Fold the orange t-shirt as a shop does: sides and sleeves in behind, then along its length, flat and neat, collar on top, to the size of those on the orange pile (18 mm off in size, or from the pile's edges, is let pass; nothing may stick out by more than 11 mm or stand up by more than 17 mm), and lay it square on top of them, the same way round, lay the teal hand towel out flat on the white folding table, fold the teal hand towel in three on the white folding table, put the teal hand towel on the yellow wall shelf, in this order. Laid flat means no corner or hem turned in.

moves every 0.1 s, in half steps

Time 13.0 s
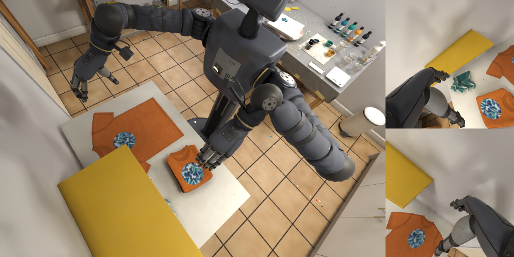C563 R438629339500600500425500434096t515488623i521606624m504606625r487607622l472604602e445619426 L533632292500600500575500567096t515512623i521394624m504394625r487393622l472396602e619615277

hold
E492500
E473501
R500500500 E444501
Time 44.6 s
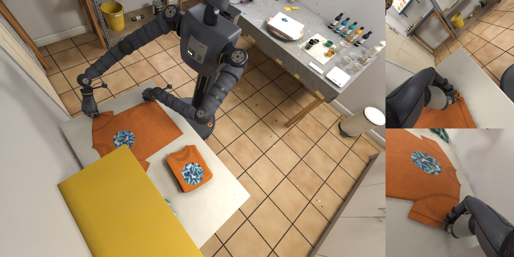C563 R381759388500600495514495401000t516537625i522552626m504551626r488547622l473550610e424695472 L463759426499600501563501422000t515464625i521449626m504451626r488453622l472451610e539694359

Rt500511497i499493498m500497499 Lt506457477i498521489m501511493
Rt502527489i498485494m501493496 Lt506458477i497523489m502512493
Rt504540480i497478490m501490494
Rt505543476i496477488m501489493
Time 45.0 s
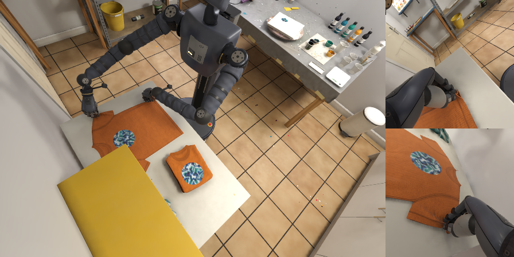C563 R381759388500600495514495401000t515538625i523550626m505549625r488547622l473549610e424695472 L463759426499600501563501422000t515460625i522448626m502453625r488453622l472451610e539694359

Rt505542477m500489494 Lt505459477i497524488
Ri496476488
Li497525488
hold
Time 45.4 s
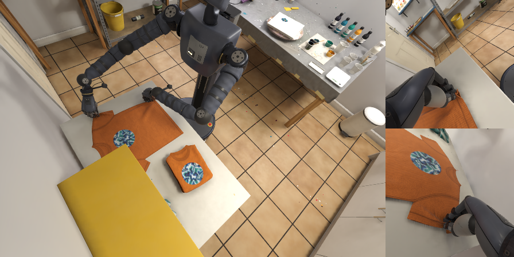C563 R381759388500600495514495401000t515540625i522551626m502549625r488547622l473549610e424695472 L463759426499600501563502422000t515459625i521447626m502453625r488453622l472451610e539694359

Rt506541477m503489494
R502504499 L500504497
R502500499 L502502499
R502494499 L502496499
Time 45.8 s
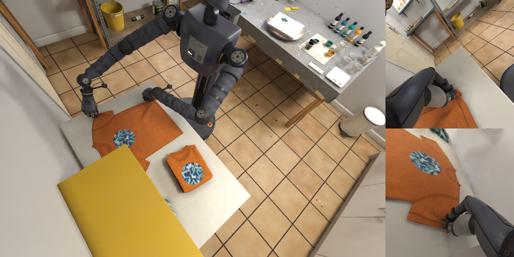C563 R381759388500600495514495401000t516540625i523551626m507550626r488547622l473549610e424695472 L463759426499600501563501422000t515458625i521446627m502453625r488453622l472451610e539694359

R504484499 L502488499
R504476499 L502480499
R503470500 L502474499t506461478
R503468497 L503472497m503511494
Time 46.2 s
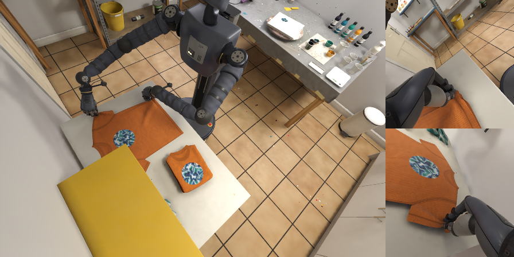C563 R382754387500600495514495401000t516540625i523551626m507550626r488547622l473549610e423694474 L463755425499600501563501422000t514455624i521446627m502451626r488453622l472451610e539692358

R503468497e489484512 L504474499
R503470497 L503474500
R503470497 L501472502
R504470499 L503472500
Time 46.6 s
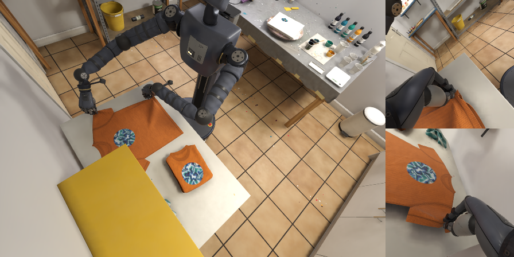C563 R383747387500600495514495401000t516540625i523551626m507550626r488547622l473549610e421691476 L463749425499600501563501422000t514454624i522446627m503450627r488453622l472451610e539690356

R504470499 L504474499
R504472499 L503476500
R503474497 L502480499
R502480499 L502484499
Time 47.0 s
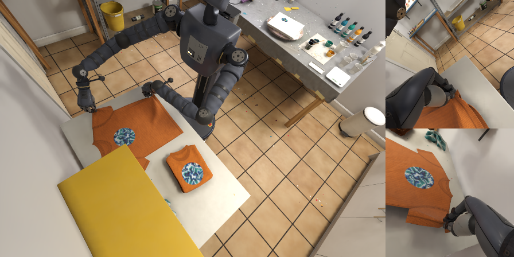C563 R384741386500600495514495401000t516540625i523551626m507550626r488547622l473549610e420689478 L464744425499600501563501422000t514454624i522446627m503450627r488453622l472451610e539687355

R500488500 L500490500
R500494500 L500494500
hold
hold
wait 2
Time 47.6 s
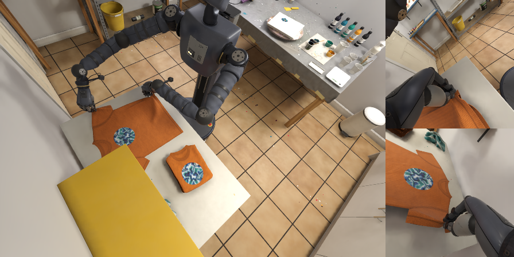C563 R383740386501600495514495401000t516540625i523551626m507550626r488547622l473549610e419688478 L464743425499600501563501422000t514454624i522446627m503450627r488453622l472451610e539686355

R503494500498498501500 L501496502
R504486502 L501490504
R505474506500496503500 L501482507501500502500
R507460508498494504500 L502474511
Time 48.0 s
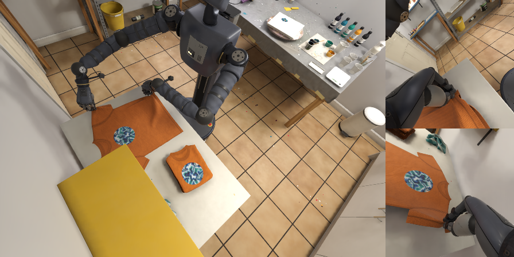C563 R384737387499600495516495401000t516540625i523551626m507550626r488547622l473549610e419688480 L464741426499600501563502422000t514454624i522446627m503450627r488453622l472451610e539686355

R507450508498494504500 L503466513e493480495
R509446508498494504500 L505462515e492478497
R509444508500492506500 L505460515e492478497
R509442508498492507500 L503458516503500500500e493482498
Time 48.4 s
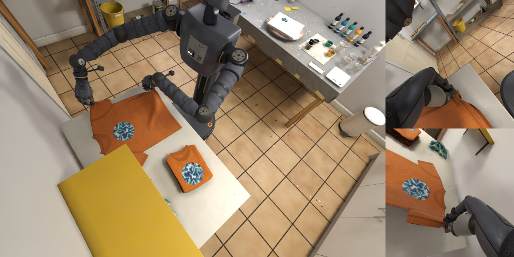C563 R386726388496600494521495402000t516540625i523551626m507550626r488547622l473549610e416684484 L465733429498600501563502422000t514454624i522446627m503450627r488453622l472451610e537681354

R511442509498492504500 L503458516e493482498
R511442509498492504500 L504460517e492482499
R511444509500492506500 L503460516501500502500e490480501
R509444508500492506500 L503456516
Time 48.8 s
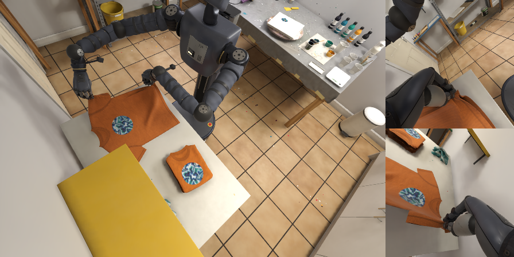C563 R388712391491599492528495404000t516540625i523551626m507550626r488547622l473549610e415679487 L465723433497600503563504422000t514454624i522446627m503450627r488453622l472451610e536677354

R511444506500492506500 L503456516
R509444508497492505500 L503458516
R509442508497492505500 L503456516
R511442509500492506500e494472508 L504456517501500502500
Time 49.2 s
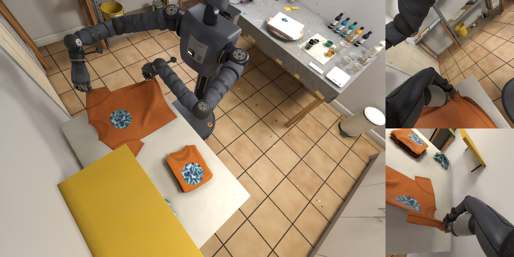C563 R390700392487599490534494406000t516540625i523551626m507550626r488547622l473549610e413675489 L466713436497600503563504422000t514454624i522446627m503450627r488453622l472451610e533672354

R511442509500492506500 L503456516
R511444509498492504500 L503456516503500500500
R511444506497492505500 L502454517
R509444508497494505500 L503456519501500502500
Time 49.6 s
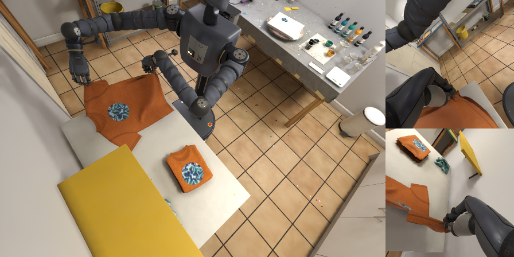C563 R392689394484598488539495408000t516540625i523551626m507550626r488547622l473549610e412670490 L467704439497600505563506423000t514454624i522446627m503450627r488453622l472451610e531668355

R511442509497494505500 L503454519503500503500
R512442508497494505500 L503454519503500503500
R512442508498494507500 L503452519503500503500e491470502
R511444506498492507500e498474501 L503452519504500502500
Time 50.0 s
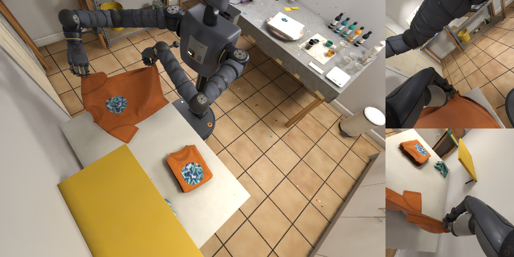C563 R394675396480597485544495410000t516540625i523551626m507550626r488547622l473549610e412665490 L467693444494600507563509423000t514454624i522446627m503450627r488453622l472451610e528662356

R511444506497492505500 L503452519
R511442509497494505500 L503452519503500503500
R511444509497494505500 L503452519503500503500
R509444508497492505500 L503450519503500503500
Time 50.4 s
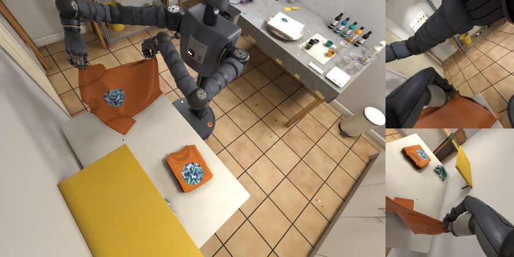C563 R396662397476595481549495413000t516540625i523551626m507550626r488547622l473549610e411660490 L468682448492599509563512423000t514454624i522446627m503450627r488453622l472451610e526656358

R509444508498492507500 L504450517504500502500
R512444508498494507500 L503450516
R512442508497494505500 L503448516501500502500
R511442509497494505500 L504448517503500503500
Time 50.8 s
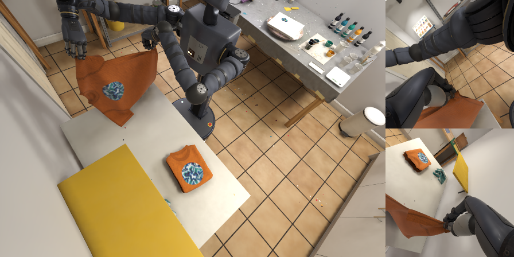C563 R399650399473594478553495415000t516540625i523551626m507550626r488547622l473549610e412654488 L468671452491599511562514423000t514454624i522446627m503450627r488453622l472451610e524650360

R508444509497494505500 L505448515
R508444509497494505500 L503448513501500502500
R508444509497494505500 L505446515501500502500
R508444509495494504500e505468496 L505446515503500500500
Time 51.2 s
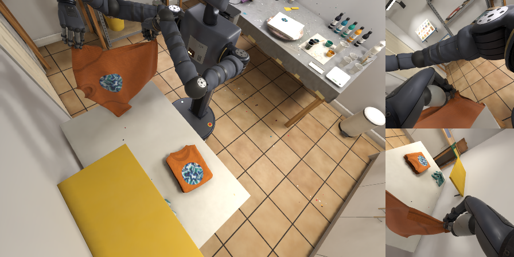C563 R400639400471592475557495418000t516540625i523551626m507550626r488547622l473549610e412649486 L469661454490599512562515423000t514454624i522446627m503450627r488453622l472451610e522644362

R508448509495494504500 L505450512503500500500
R508456509497496505500 L504458510501500502500
R507470505 L504470507501500502500
R504482502498498501500 L503482503501500502500
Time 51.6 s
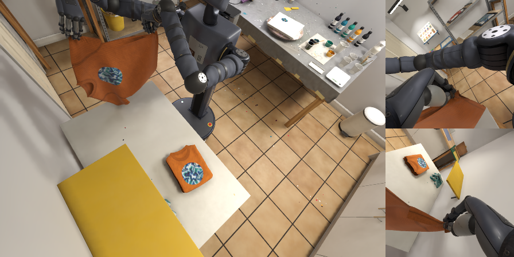C563 R402629402469591471559495420000t516540625i523551626m507550626r488547622l473549610e413643485 L470651457489599513562517424000t514454624i522446627m503450627r488453622l472451610e521639365

R500492500 L500492500
hold
hold
L501500502
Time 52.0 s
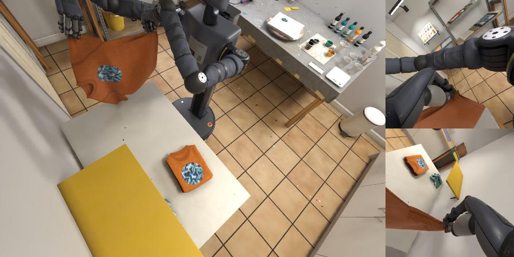C563 R401629402469590471560495420000t516540625i523551626m507550626r488547622l473549610e413643485 L470651457489598513562517424000t514454624i522446627m503450627r488453622l472451610e521639365

hold
hold
hold
hold
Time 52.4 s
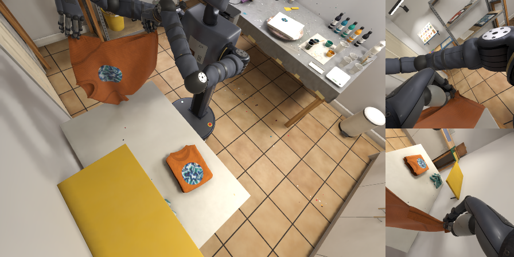C563 R401629402469590471560495420000t516540625i523551626m507550626r488547622l473549610e413643485 L470651457489598513562517424000t514454624i522446627m503450627r488453622l472451610e521639365

hold
hold
hold
hold
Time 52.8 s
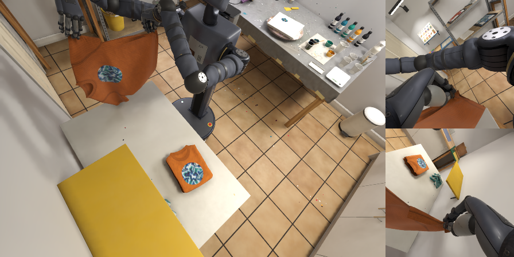C563 R401629402469590471560495420000t516540625i523551626m507550626r488547622l473549610e413643485 L470651457489598513562517424000t514454624i522446627m503450627r488453622l472451610e521639365

hold
hold
hold
hold
hold
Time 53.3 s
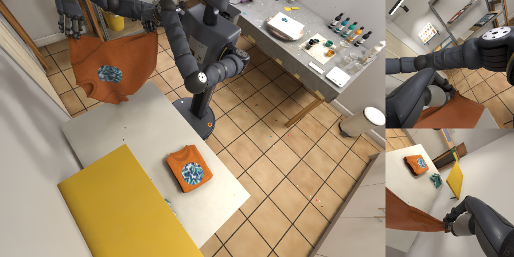C563 R401629402469590471560495420000t516540625i523551626m507550626r488547622l473549610e413643485 L470651457489598513562517424000t514454624i522446627m503450627r488453622l472451610e521639365

hold
hold
hold
R505502496 L505502496
R509506489 L508506491
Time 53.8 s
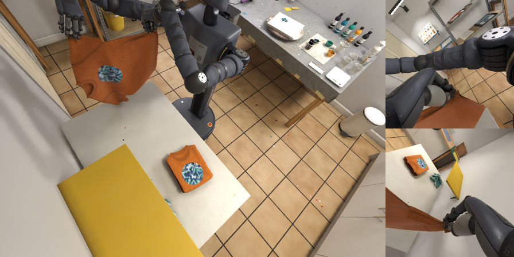C563 R402629402469590471560495420000t516540625i523551626m507550626r488547622l473549610e413643484 L470651457489598513562517423000t514454624i522446627m503450627r488453622l472451610e522639365

R517512480 L514512483499500498500
R523518472497500500500 L522518476
R528524465496500498500 L528524468499500498500e529516470
R530528461497500497500 L531528465e533516468
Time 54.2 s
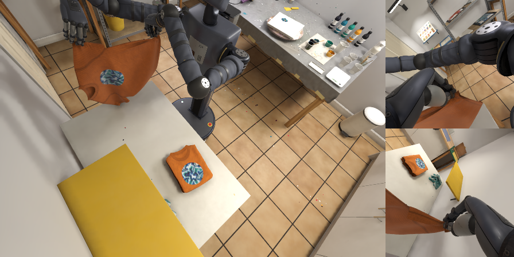C563 R405632397469590470559494420000t516540625i523551626m507550626r488547622l473549610e413646483 L473654453490599513562516423000t514454624i522446627m503450627r488453622l472451610e526642360

R531530463497498497500 L531530465497500497500
R531532463496498498500 L529530467
R530532464496500498500 L528532468
R530532464497500497500 L528532468499500498500
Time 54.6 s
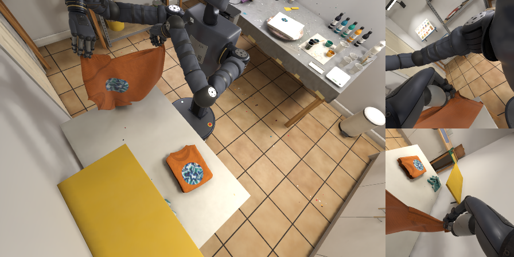C563 R412639389471590468560491420000t516540625i523551626m507550626r488547622l473549610e413650479 L480661445491599512562515423000t514454624i522446627m503450627r488453622l472451610e533647353

R531534463 L528532468497500497500
R531534463499500498500 L528532468
R531534465496500498500 L526534469497500500500
R529534467 L526534469497500500500
